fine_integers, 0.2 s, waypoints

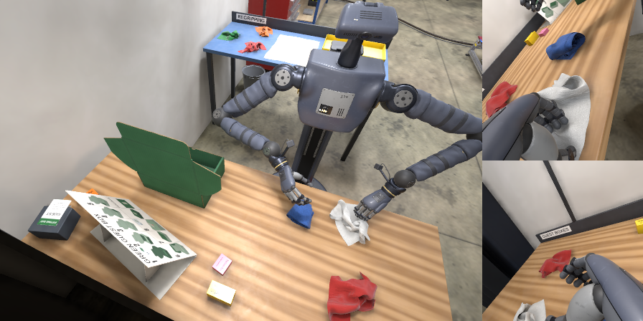R 439 -16 180, 1 90 -43, 100 -1 0, 60, tips 15 9 124, 21 85 125, 4 84 125, -12 85 122, -27 86 109. L 341 246 15, 2 -2 -100, -70 71 -3, 34, tips 14 -22 124, 21 -71 125, 4 -72 126, -13 -72 122, -28 -74 109. Base. Camera 1003 -134 962, -62 -18 -76, -30 95 2
43872,-1597,18024,-15361,-15232,-9728,6025,1502,916,12445,2062,8457,12505,371,8425,12537,-1246,8474,12159,-2735,8635,10932,34059,24588,1543,-11807,28966,-500,3439,1450,-2197,12406,2112,-7110,12539,390,-7161,12552,-1251,-7159,12190,-2779,-7384,10921,0,0,0

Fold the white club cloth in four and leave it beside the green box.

43897,-1600,17993,-15363,-15230,-9725,6015,1535,878,12412,2059,8463,12502,369,8430,12532,-1239,8440,12147,-2731,8652,10928,34060,24580,1336,-11820,28970,-501,3413,1491,-2222,12413,2110,-7129,12543,393,-7162,12557,-1255,-7225,12195,-2769,-7434,10921,-1,-2,-2
